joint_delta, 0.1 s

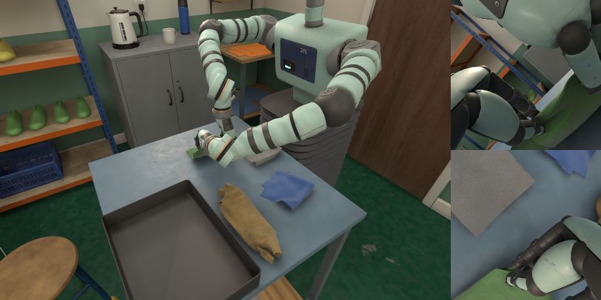R joints 110 18 -99 72 -91 74 141, 482 60 64, 0 -52 -85, 0 85 -52, 0, tips 13 27 105, 17 39 105, 2 41 105. L joints 87 48 -97 71 -11 53 58, 563 50 65, 0 -52 -85, 0 85 -52, 0, tips 13 -29 105, 18 -40 105, 2 -40 105. Torso joints 201. Base. Camera 854 686 576, -41 -68 -60, -85 52 -1

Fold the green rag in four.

R497456493451499511491499t503530487i498482490m503491495 L473505512478496534463500t503470486i498519490m502509496 B500500500
